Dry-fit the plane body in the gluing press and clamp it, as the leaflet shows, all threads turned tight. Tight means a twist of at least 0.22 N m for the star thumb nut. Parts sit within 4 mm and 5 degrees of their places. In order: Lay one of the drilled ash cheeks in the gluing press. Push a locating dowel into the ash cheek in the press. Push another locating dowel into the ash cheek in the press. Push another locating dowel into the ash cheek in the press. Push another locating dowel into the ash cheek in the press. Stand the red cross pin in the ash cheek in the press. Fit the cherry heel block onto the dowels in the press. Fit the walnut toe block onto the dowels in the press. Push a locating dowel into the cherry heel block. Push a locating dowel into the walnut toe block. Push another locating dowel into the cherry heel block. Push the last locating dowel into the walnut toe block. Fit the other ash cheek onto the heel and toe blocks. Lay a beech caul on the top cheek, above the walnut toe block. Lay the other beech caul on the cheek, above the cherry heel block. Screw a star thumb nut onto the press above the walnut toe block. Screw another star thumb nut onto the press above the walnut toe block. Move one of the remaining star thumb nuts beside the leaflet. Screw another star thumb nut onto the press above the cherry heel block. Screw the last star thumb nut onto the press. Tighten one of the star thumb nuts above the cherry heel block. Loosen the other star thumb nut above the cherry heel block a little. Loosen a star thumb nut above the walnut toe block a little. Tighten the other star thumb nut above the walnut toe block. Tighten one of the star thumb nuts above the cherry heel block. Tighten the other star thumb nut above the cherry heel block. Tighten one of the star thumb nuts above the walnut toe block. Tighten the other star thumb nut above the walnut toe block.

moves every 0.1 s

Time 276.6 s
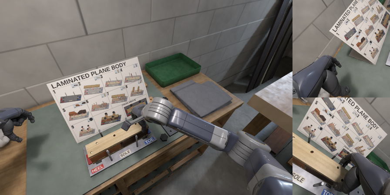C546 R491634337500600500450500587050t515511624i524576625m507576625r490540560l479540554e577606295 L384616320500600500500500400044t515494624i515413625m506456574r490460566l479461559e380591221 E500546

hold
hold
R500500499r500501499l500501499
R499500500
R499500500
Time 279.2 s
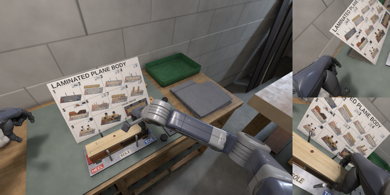C546 R490637338500600499450500587050t515511624i523576625m507576625r490543556l478542551e577607295 L384616320500600500500500400044t515494624i515413625m506456574r490460566l479461559e380591221 E500546

R500501499
hold
hold
R501500499
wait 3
R501499499t505531494m499485495
hold
hold
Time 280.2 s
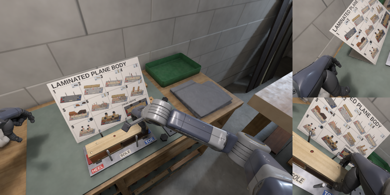C546 R490637338500600499450501586050t515511624i523576625m506576625r490543556l478542551e577607295 L384616320500600500500500400044t515494624i515413625m506456574r490460566l479461559e381591221 E500546

hold
Rt504530495i499486498m499486496
Rt502515499i499493499m500493498
Rt500499500i499500500m501500500
Rt500498500i500502500m500502500
Rt500498500i500503500m500503500
Rt500497500i500504500m500504500
R501500499t500494500i500509500m500510500r500499502l500499502
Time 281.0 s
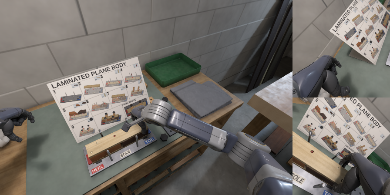C546 R490637338500600499450500587059t515506624i523580625m507580625r490543556l478542551e577607295 L384616320500600500500500400044t515494624i515413625m506456574r490460566l479461559e381591221 E500546

Rt500497500m500508500r500499504l501498503
Rt500501500r500497505l501498505
Rr500499506l500499503
Rl500500502
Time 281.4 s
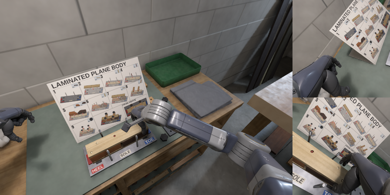C546 R490637338500600499450500587067t515505624i523587625m507587625r490540563l478539556e577607295 L384616320500600500500500400044t515494624i515413625m506456574r490460566l479461559e381591221 E500546

R501497499r500501503l500500502
R501493499r500500502
R500489498r500500502l501500502
R500486499
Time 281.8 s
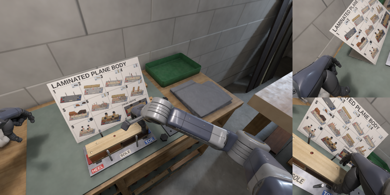C546 R490634338500600499450500587066t515506624i523587625m507587625r490541566l478539558e577606296 L384616320500600500500500400044t515494624i515413625m506456574r490460566l479461559e381591221 E500546

R501488499l501500501
Rl500500501
hold
hold
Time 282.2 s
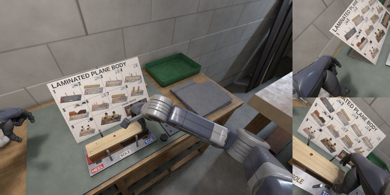C546 R490632338500600500450500587066t515506624i523587625m507587625r490541566l478539559e577605297 L384616320500600500500500400044t515494624i515413625m506456574r490460566l479461559e381591221 E500546

R504497505500506500500t500505500i500495500m500495500
R508495511500513500500
R513492517501521500500i500495500m500495500
R516490522501527500500t500504500i500496500m500496500e490493510
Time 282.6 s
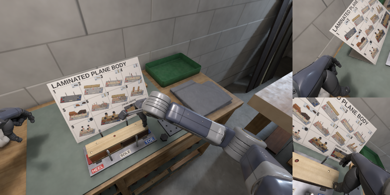C546 R494629344500600500472500596056t515510624i523581625m507582626r490541566l478539559e574605298 L384616320500600500500500400044t515494624i515413625m506456574r490460566l479461559e381591221 E500546

R518490526500531500500t500499500i501500500m500499500e487490512
R519492528500532500500t500507500i500497500m500496499r500500499e484491512
R519498527500533500500t500503500i500499500m500499500r500499500e482493510
R519505527500533500500t500509499i500495499m500495499r500500499l501500499e481495508
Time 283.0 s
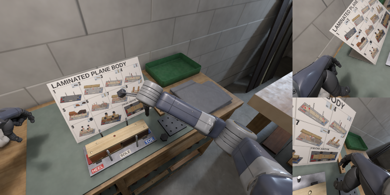C546 R502627356499600500521501598049t515515624i524579625m507579625r490540566l478539559e568601303 L384616320500600500500500400044t515494624i515413625m506456574r490460566l479461559e381591221 E500546

R519513528500533499500t500499500i500501500m500501500r500500501l501500500e480497506
R520520527500533499500t500498500i500501500e479499505
R519526526501532500500e478499504
R518530526501531500500e476498504
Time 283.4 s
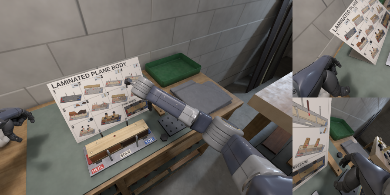C546 R510637368500600500565501576050t515515624i524579625m507579625r490540566l479539559e559600305 L384616320500600500500500400044t515494624i515413625m506456574r490460566l479461559e381591221 E500546

R516528523501527500500e476496505
R514523518500522500500
R511516513500516500500
R507511508501511500500
